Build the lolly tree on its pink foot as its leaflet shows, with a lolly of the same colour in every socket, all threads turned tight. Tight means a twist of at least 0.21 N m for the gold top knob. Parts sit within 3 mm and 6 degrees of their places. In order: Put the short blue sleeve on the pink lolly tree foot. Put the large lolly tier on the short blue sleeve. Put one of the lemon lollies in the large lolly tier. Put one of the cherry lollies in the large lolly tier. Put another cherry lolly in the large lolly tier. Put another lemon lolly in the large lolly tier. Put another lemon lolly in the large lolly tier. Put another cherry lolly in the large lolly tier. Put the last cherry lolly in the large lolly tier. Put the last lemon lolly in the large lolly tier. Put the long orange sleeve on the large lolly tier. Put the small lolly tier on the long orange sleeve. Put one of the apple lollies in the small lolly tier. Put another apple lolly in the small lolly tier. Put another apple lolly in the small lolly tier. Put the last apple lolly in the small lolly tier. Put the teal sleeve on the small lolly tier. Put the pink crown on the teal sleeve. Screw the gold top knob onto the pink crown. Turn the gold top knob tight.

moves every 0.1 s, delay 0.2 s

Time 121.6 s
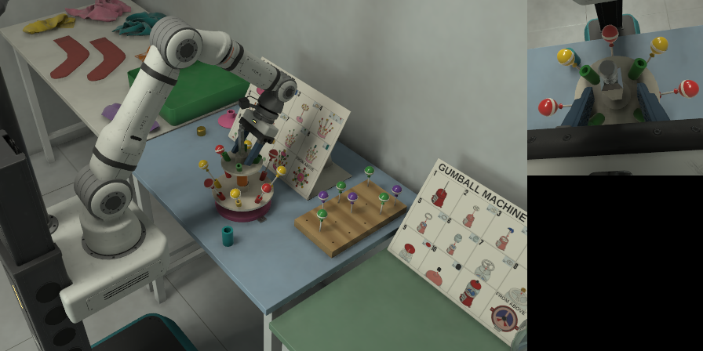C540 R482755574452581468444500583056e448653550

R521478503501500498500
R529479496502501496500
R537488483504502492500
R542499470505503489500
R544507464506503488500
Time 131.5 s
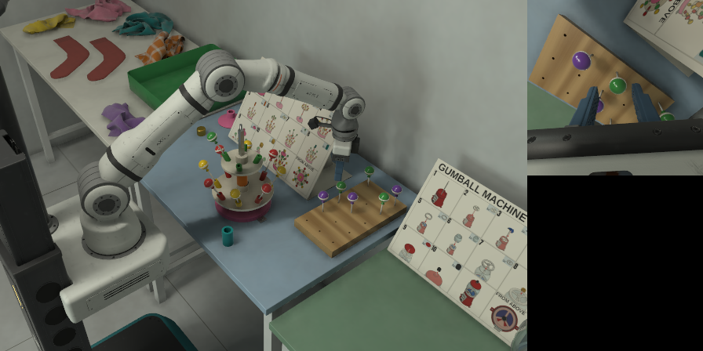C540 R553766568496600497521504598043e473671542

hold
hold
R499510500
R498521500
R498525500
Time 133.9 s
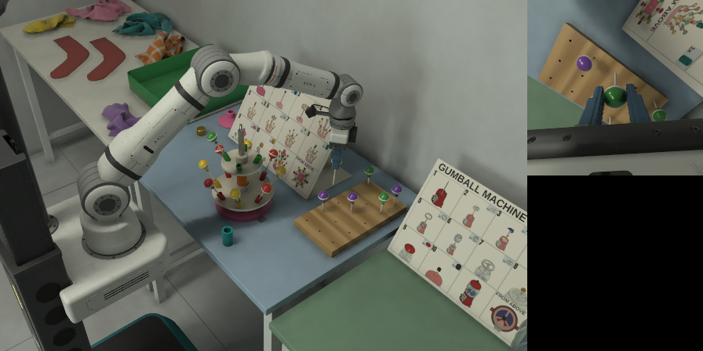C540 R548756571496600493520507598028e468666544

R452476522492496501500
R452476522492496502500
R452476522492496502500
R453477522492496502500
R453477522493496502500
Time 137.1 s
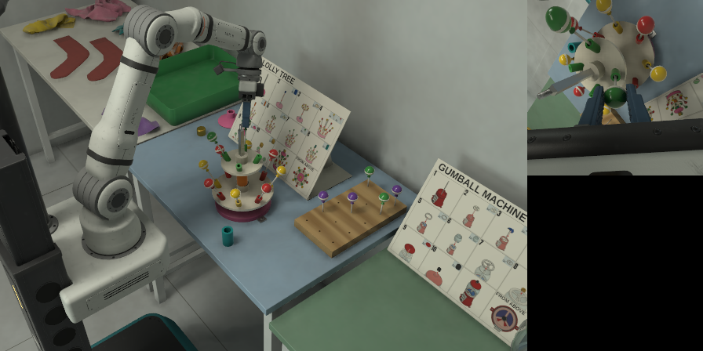C540 R486740593492590458502542591028e433648555

R500499500
hold
hold
hold
R501489505
R504479509
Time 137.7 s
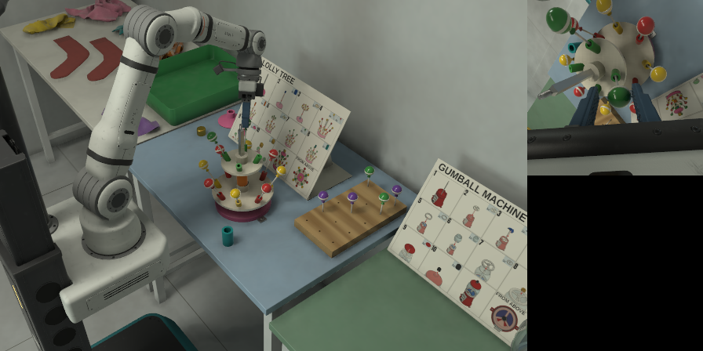C540 R485740593492590458502542591043e433648555

R519482503503500499500
R536492493505499498500
R548504482507499497500
R552514476508499496500
R554518474508499496500
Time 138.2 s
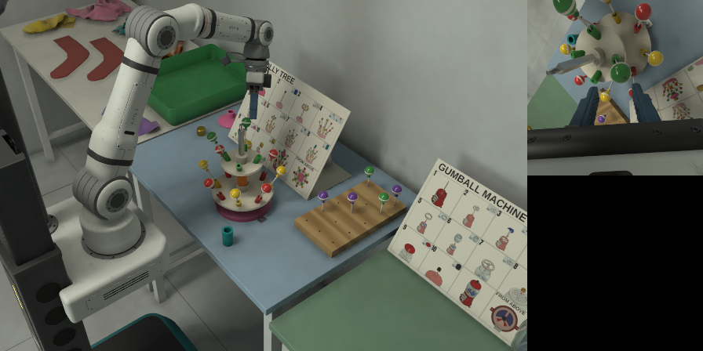C540 R496734593494593463502538593043e438649553

R555518473508499496500
R555518473508500496500
R555518473509499496500
R555519474509499496500
R556519476508499495500
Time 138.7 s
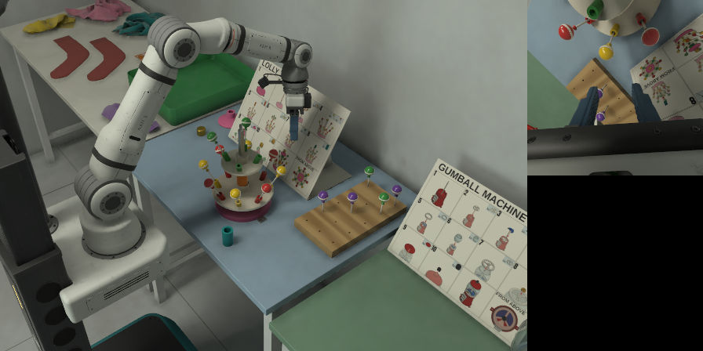C540 R526743578501597477504523597043e452654546

R557521482509499495500
R558523489510499495500
R557527501510499495500
R554529514510499495500
R545527527509499495500
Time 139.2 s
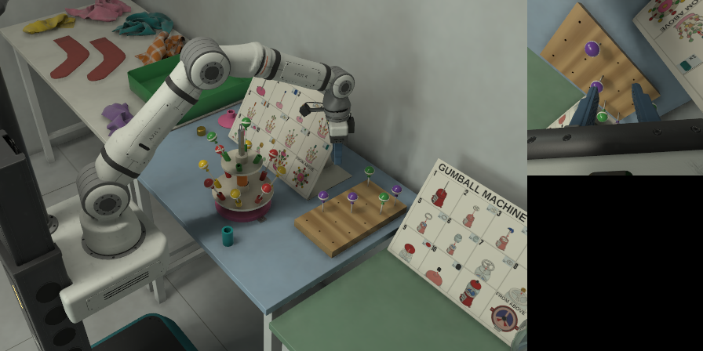C540 R553753568508599492503507600043e466664542

R535524533508499496500
R523518531506500496500
R514512523505500497500
R506505513
hold
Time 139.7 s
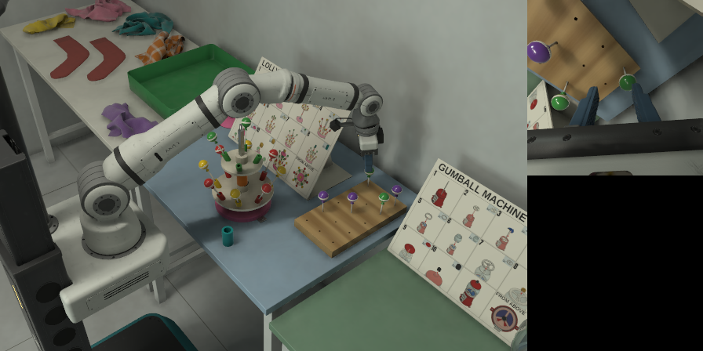C540 R575767580515599507502493600043e482685546

hold
hold
R501511501
R502521502
R503525503
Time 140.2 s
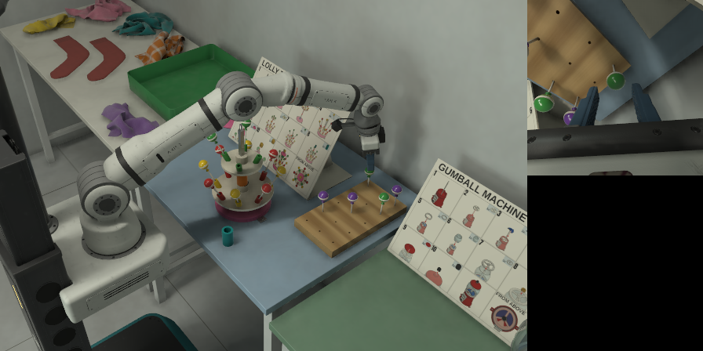C540 R577768584516598510502490599043e483687547

R503521503500500500479
R501514502
R500506501
hold
hold
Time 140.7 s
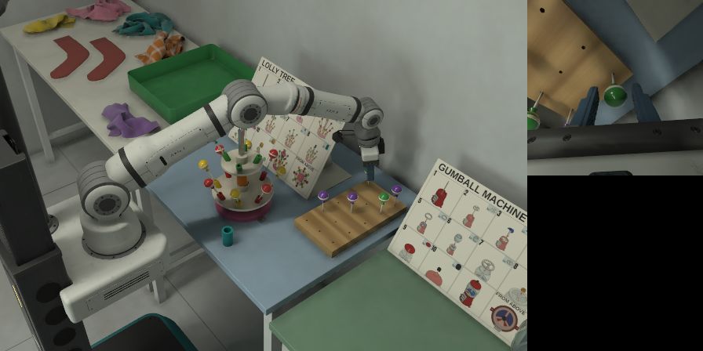C540 R578779585516598510502490599038e485693549

hold
hold
R500500500500500500493
R500500500500500500504
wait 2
R500488499
R499475499
R496462497
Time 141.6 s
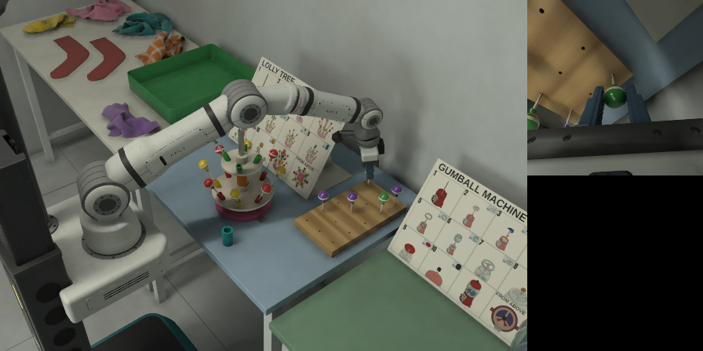C540 R578779585516598510502490599028e485693549

R492456494501501500500
R481455487502502500500
R470459480504503500500
R461467475505504500500
R456475471506505501500
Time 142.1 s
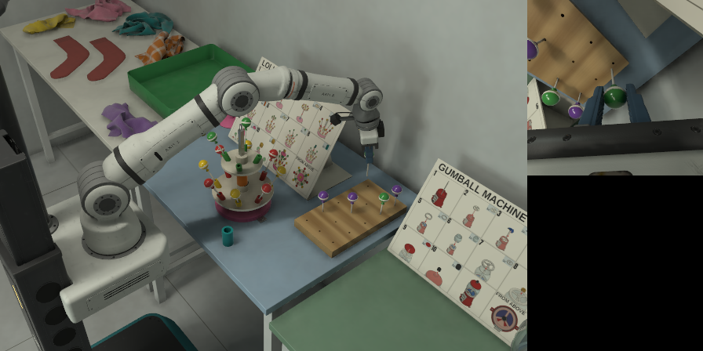C540 R574760582516598511503488599028e479680545

R454479470506506501500
R453479470506506501500
R451480472506505501500
R450480474506505502500
R449481477506505502500
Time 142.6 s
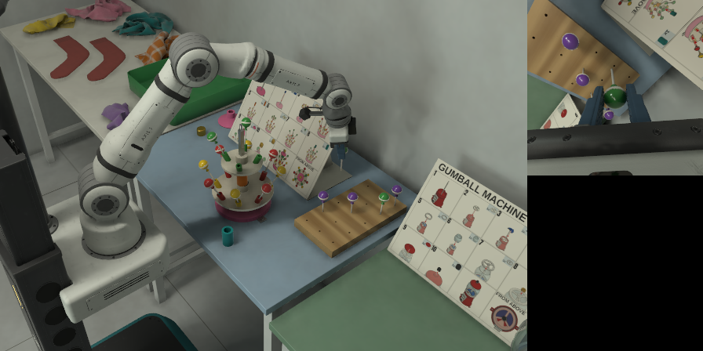C540 R550746567518596520512477597028e457653533

R447482480507505501500
R446482483507505501500
R445483486506505502500
R444484489506505502500
R444485492506505502500
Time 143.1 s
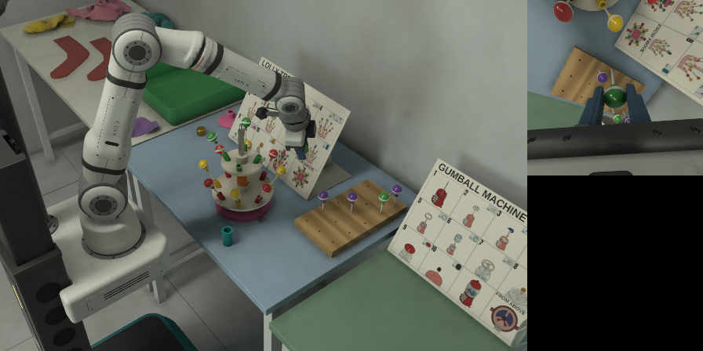C540 R522735556520593530522465591028e429638522

R444487493506505502500
R446489495506505502500
R450495498506504502500
R457502502505503502500
R474510506503502502500
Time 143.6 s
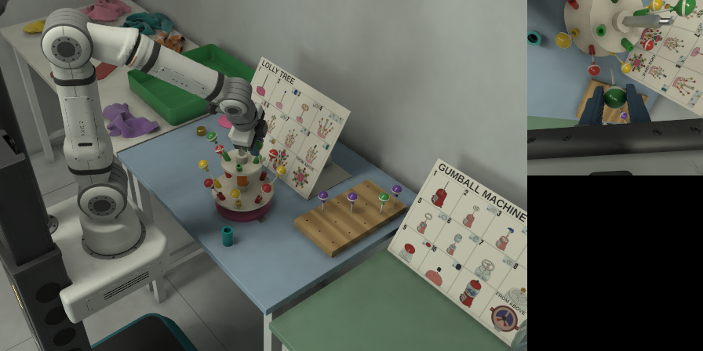C540 R492728551521590539531456584028e396634516

R489514508
R498510505
hold
R499499500
hold
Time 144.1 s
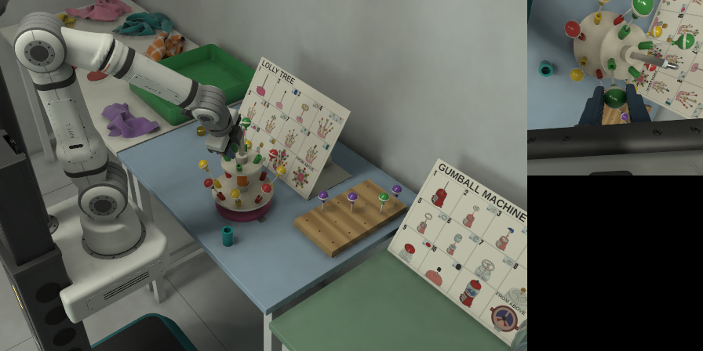C540 R479732554521588543535453581028e387635514

R501500500
R503502501501499502500
R506504502501498504500
R505506503
R502508503
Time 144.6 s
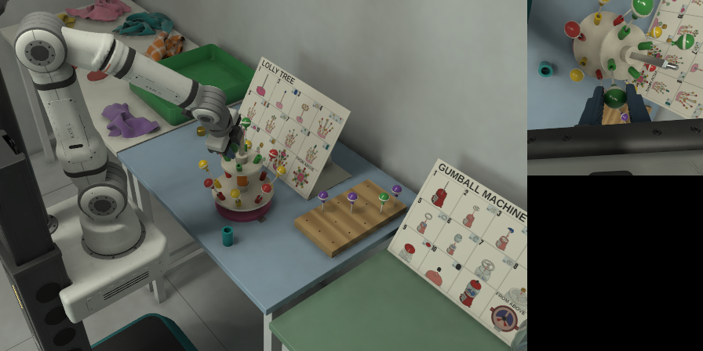C540 R479732554520588543535452581028e388634515

R499509504
R500511505
R501510505
R501508504
R501506503
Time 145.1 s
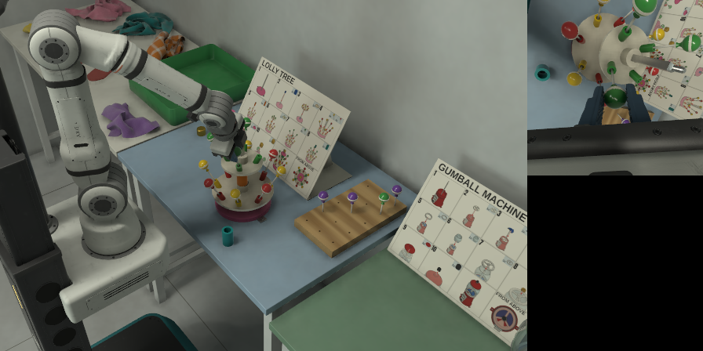C540 R480737556517588544535453581028e394634516

R500504502
hold
hold
hold
hold
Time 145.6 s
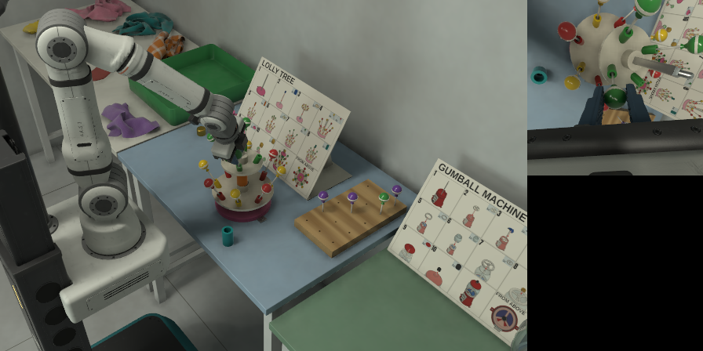C540 R481740557517588544535453581028e397634516

R500500500500500500515
hold
hold
hold
hold
hold
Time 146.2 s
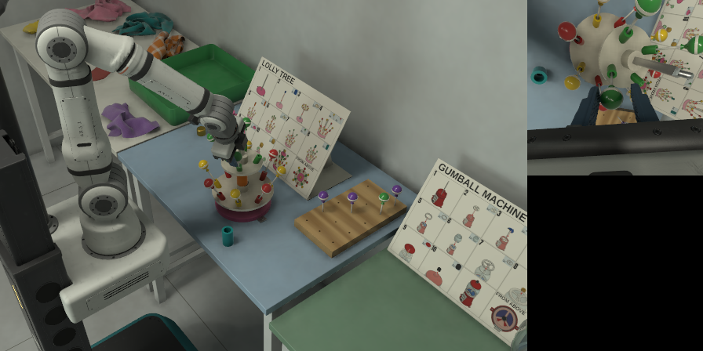C540 R481740557517588544535453581043e397634516

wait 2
R498488494
R499479489
R514483489498499500500
R535495492495498500500
R552509497493497501500
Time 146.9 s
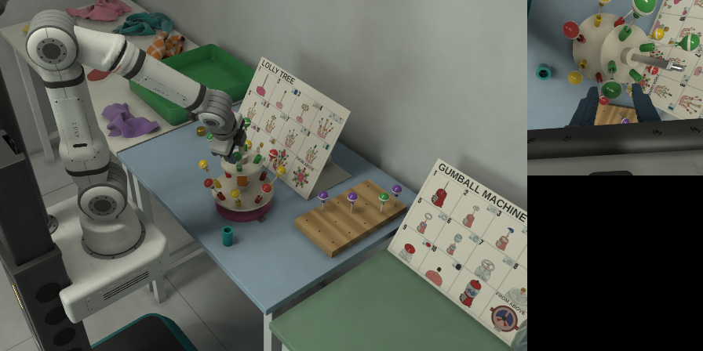C540 R481734554517588543535453581043e393634515

R557518500492497500500
R559522502492497500500
R560522503492497500500
R560522502492497500500
R560521502493498499500
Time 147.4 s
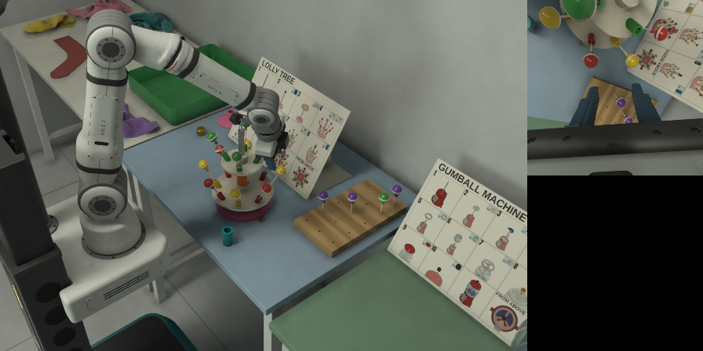C540 R509741553514594532531465589043e420636520

R560521503493498499500
R560522503492497500500
R560522503492497500500
R560522502493497500500
R559521502493497500500
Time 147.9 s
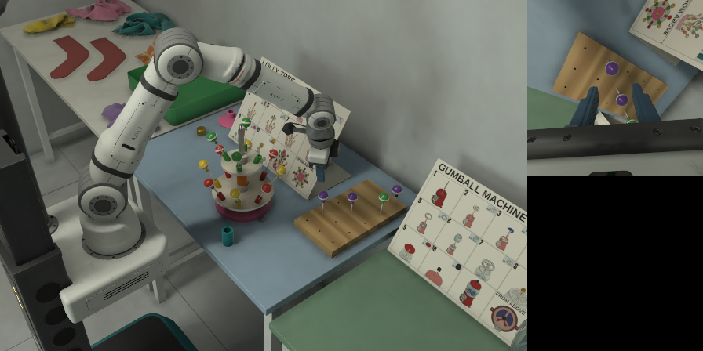C540 R542753554511598519526479594043e452649527

R559521502492497500500
R556520503492497499500
R551518502494497500500
R539514501496498500500
R526510501497499499500
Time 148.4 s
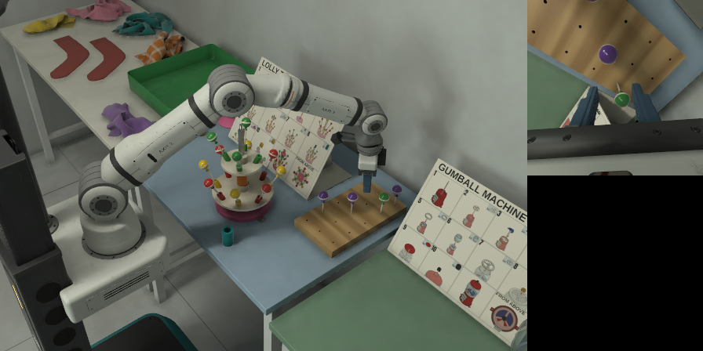C540 R573765554509599505521493598043e478675533

R512503501498499499500
R504500501
hold
hold
R500510501
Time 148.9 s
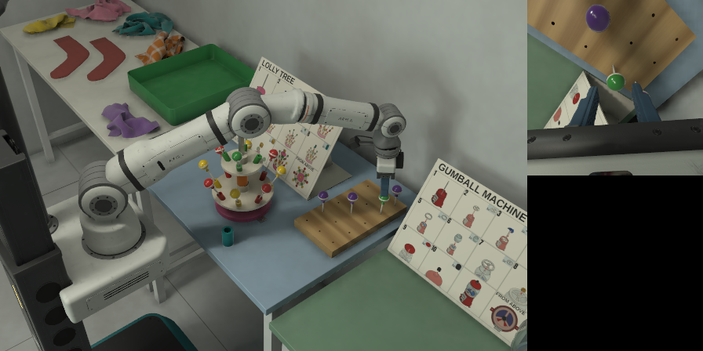C540 R583768554509600502519497598043e488691535

R501520501
R502525501
R502522500500500500479
R501514500
R500506500
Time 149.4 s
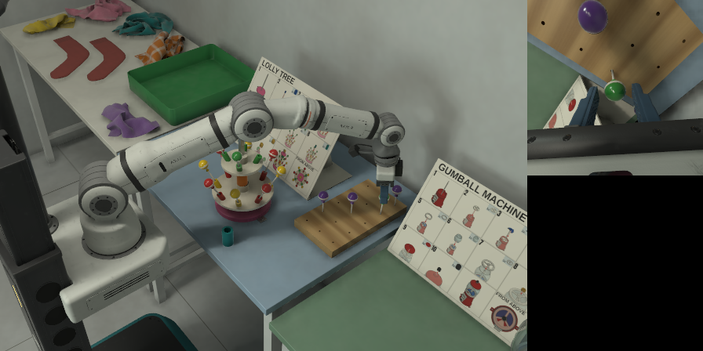C540 R583777555509600502519497598043e489694536

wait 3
R500501500500500500493
R500501500500500500504
hold
hold
R500490500
R500477500
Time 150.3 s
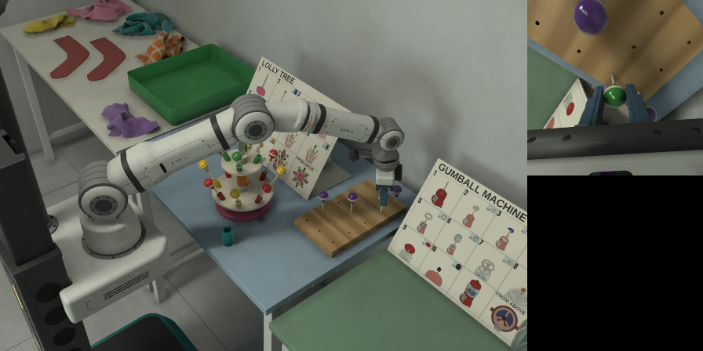C540 R584779555509600501519497598028e490696536

R498463501
R494455502500501501500
R483453504500504503500
R471455506501506505500
R458462509501508507500
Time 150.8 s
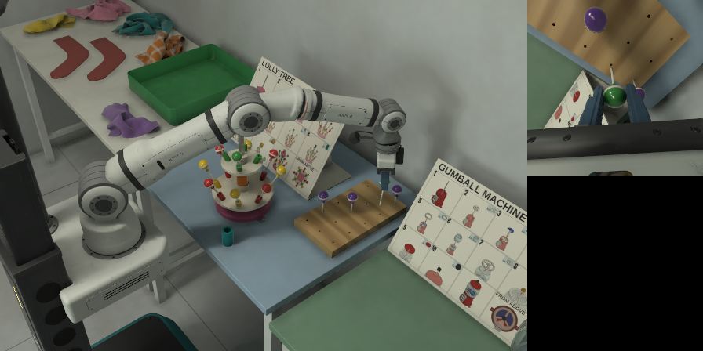C540 R582762555508600501520497598028e488690536

R450469510501509508500
R447473511500510509500
R445474511500510509500
R444476511500510509500
R444477510499510510500
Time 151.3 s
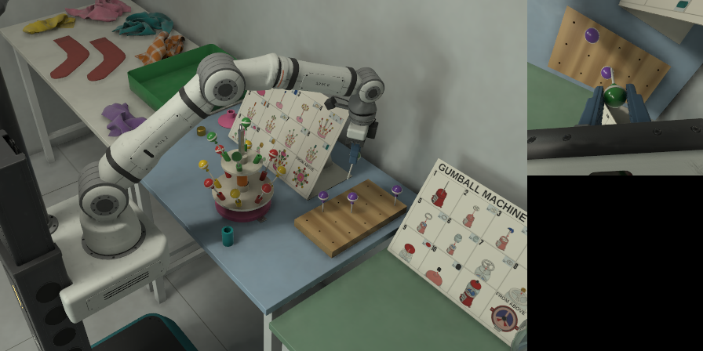C540 R557744561496600503536499593028e473669536

R444477511499510510500
R445478511499510509500
R445480511498510509500
R448483510498509509500
R452491510498507507500
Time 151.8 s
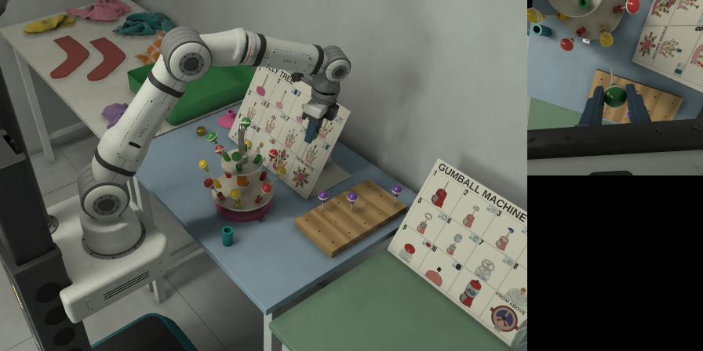C540 R527732567481598503553507585028e455653536

R458499509499506506500
R470506507500504504500
R483511504500502502500
R493509502
R498503500
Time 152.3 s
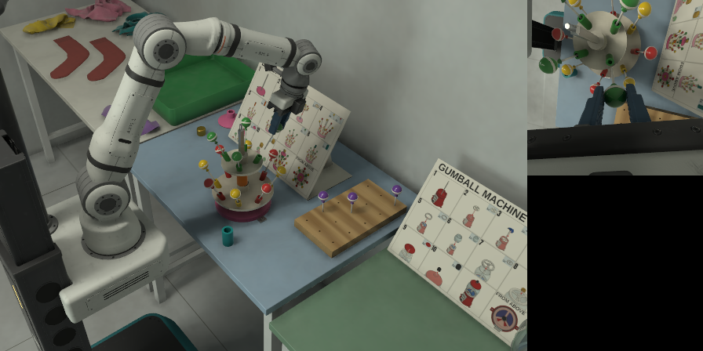C540 R506730572471596504560515578028e442645535

hold
hold
R501503499500500502500
R501507499501500504500
R499509499
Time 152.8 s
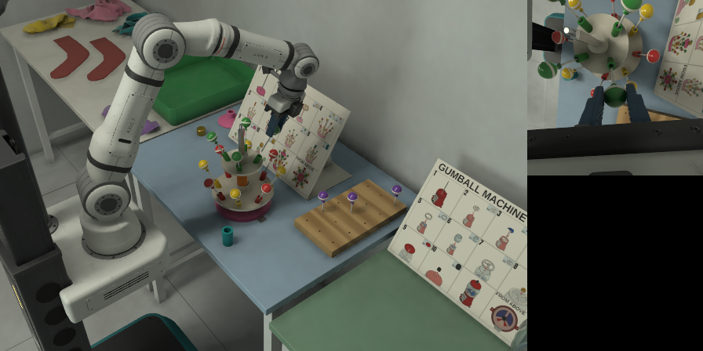C540 R505732572471595504561515578028e441645535

R496509500
R494510501
R495511501
R496510500
R496508500
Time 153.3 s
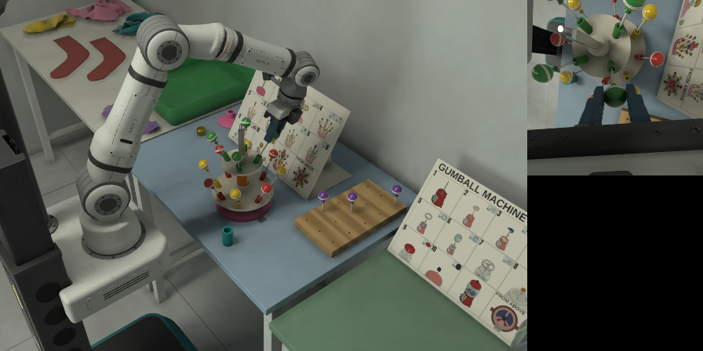C540 R503737572468594505560516578028e443646535

R497506500
R498504501
hold
hold
R500500499
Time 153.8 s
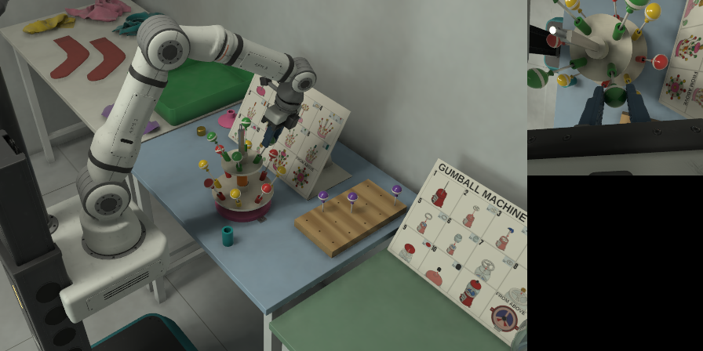C540 R502741573468594505560516578028e443646536

hold
R500500500500500500515
hold
R500499500
hold
hold
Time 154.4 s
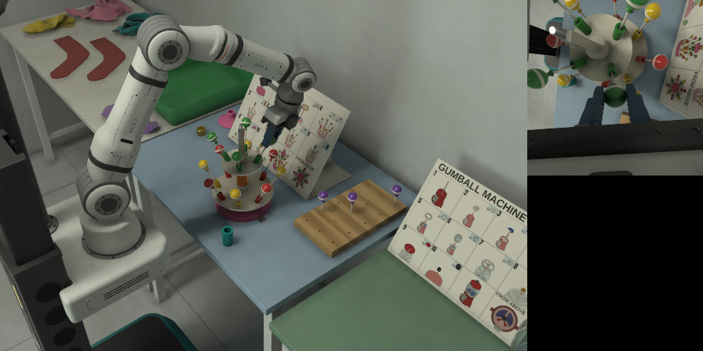C540 R502741572468594505560516578031e443646536

hold
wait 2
R504489499
R508479496500500500509
R511483482501501499500
R512495467502502499500
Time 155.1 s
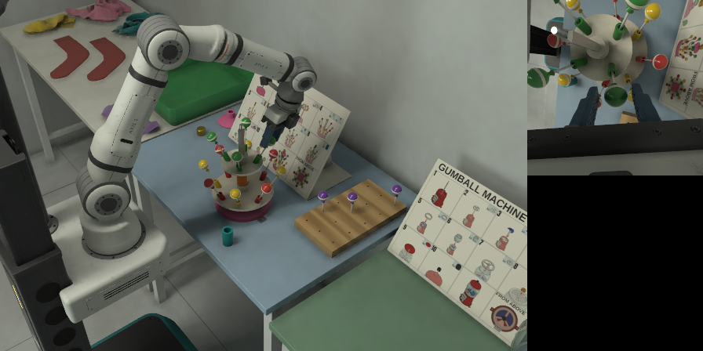C540 R503737572468594505560516578043e443646535

R510510455503503499500
R507523449503504499500
R499531450503504498500
R489535454503504498500
R476537462503504498500
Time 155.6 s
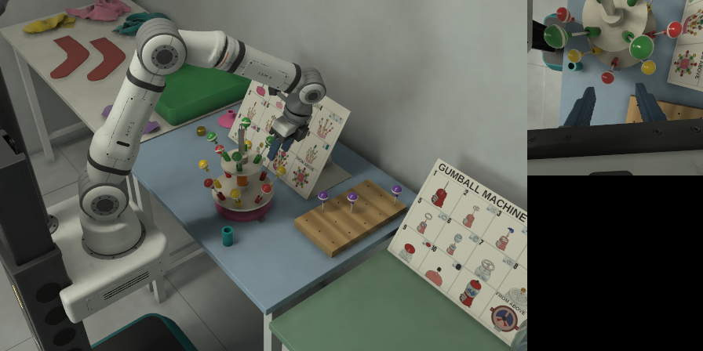C540 R508740554469595511564512576052e443645528

R467539471503504498500
R460539479503503498500
R457537485503503499500
R457534489503503499500
R461530492503503499500
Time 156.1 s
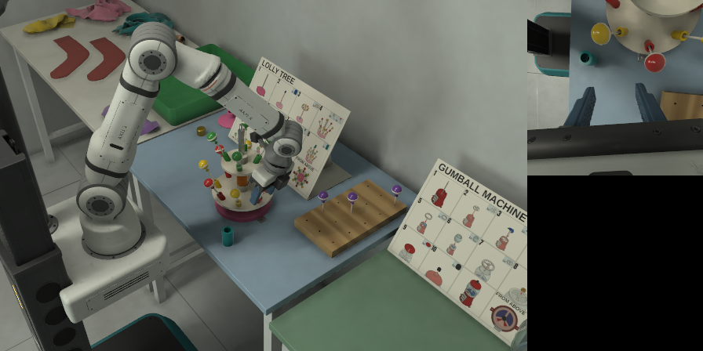C540 R491762534474595520570504571052e439642519

R470522495502502499500
R480515497501502500500
R490507498
R497502499500500500500
hold
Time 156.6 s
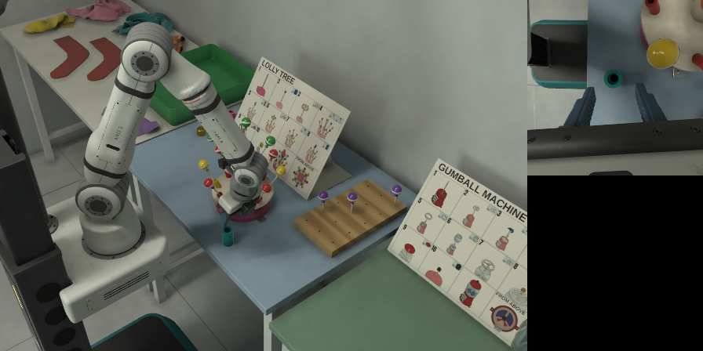C540 R476775531476594525573500568052e438642517

hold
R499508502
R497517504
R497522505
R496523504
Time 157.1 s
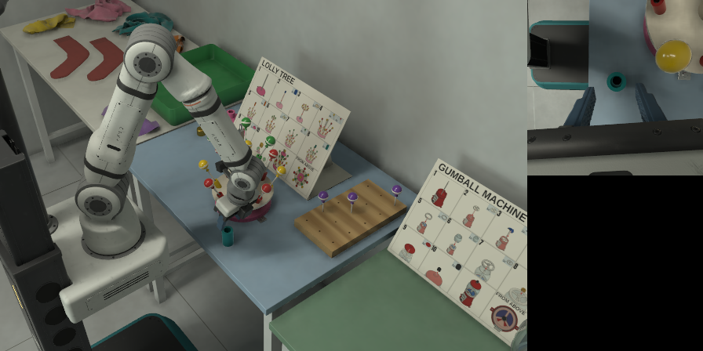C540 R474778532477594525573500568052e440642517

R496521504
R497518504500500500470
R498511502
R499505501
hold
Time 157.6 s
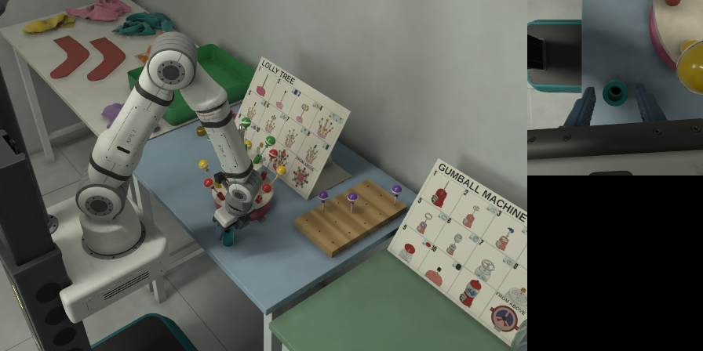C540 R473789534476594525573500568052e450648518

hold
hold
hold
hold
R500489500
R502476500500499500500
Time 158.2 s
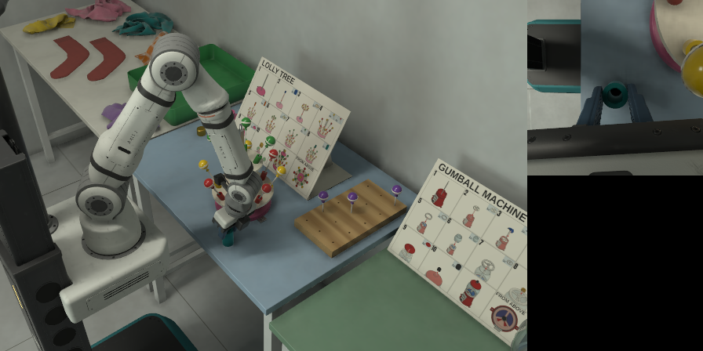C540 R473790534476594525573500568031e451648518

R506463501500494500500
R512455502500489500500
R518450502500484500500
R522448502500479501500
R525448502500477501500
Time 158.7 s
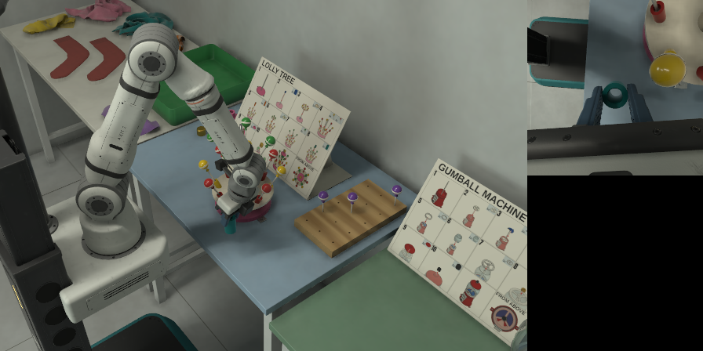C540 R476775534475594523567500574031e439642519

R526448503500477501500
R525448505501477500500
R523448508501476500500
R520449515500474501500
R516452522500472501500
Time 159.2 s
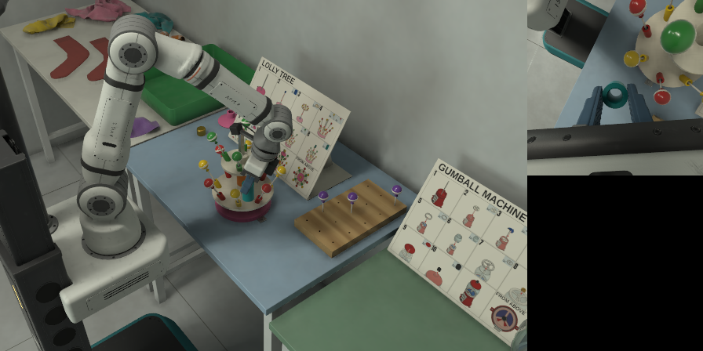C540 R488746536468594511532500595031e431639520

R509457531500472501500
R503462538500473500500
R497468545500473500500
R492475548500474501500
R489482547500478501500
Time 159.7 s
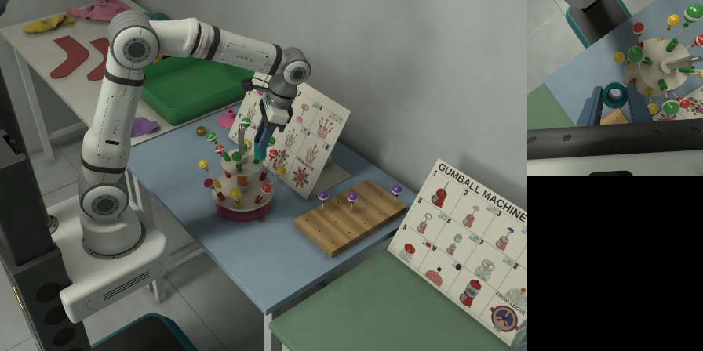C540 R495721549466594493482501598031e430639526

R489486542501482500500
R491490532501486500500
R494494521501491501500
R497497511500496501500
R499499503500499500500
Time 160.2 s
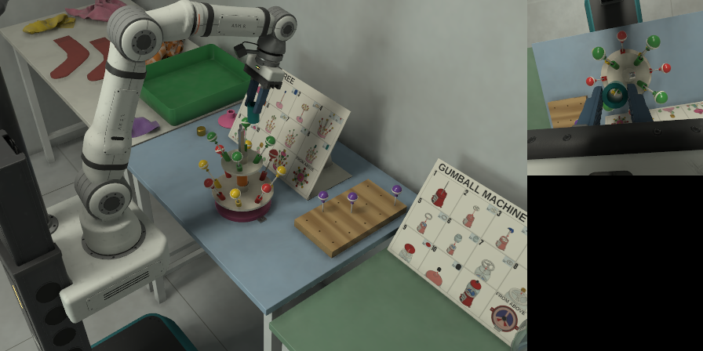C540 R490711572471594481446501584031e429640535

hold
hold
hold
R490501499
R481504499
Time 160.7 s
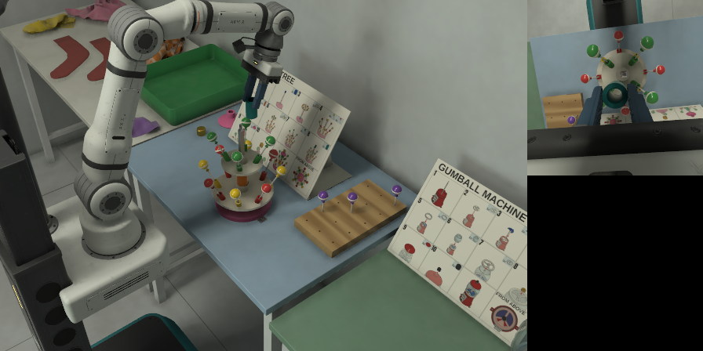C540 R490711575472594480443500582031e429640536

R481509499
R487514500
R494518500
R498518500
R500518500
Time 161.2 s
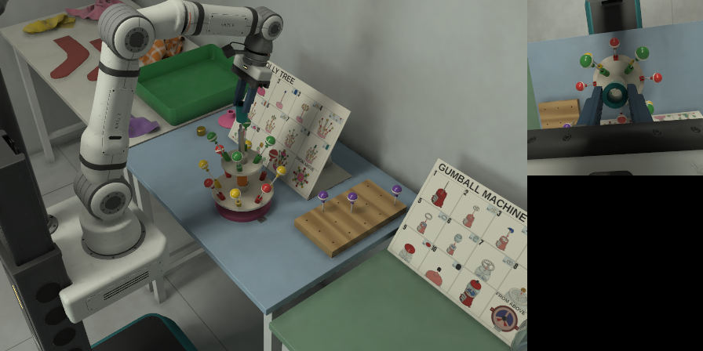C540 R483715575472594480443500582031e425639534

R501518500
R500520499
R500522500
R500528500
R500533500
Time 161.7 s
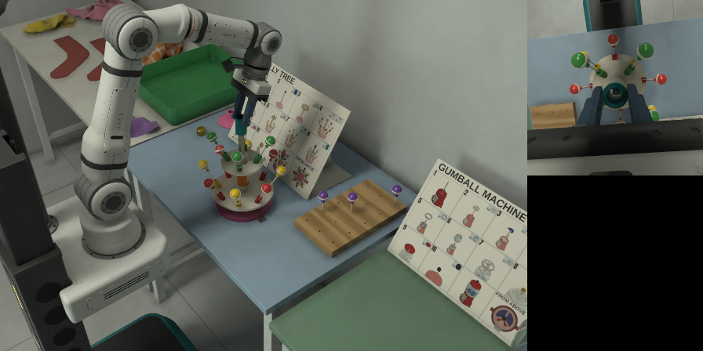C540 R482725575472594480443500582031e427640536

R499530500
R500522500
R500515500
R500511499
R500506500
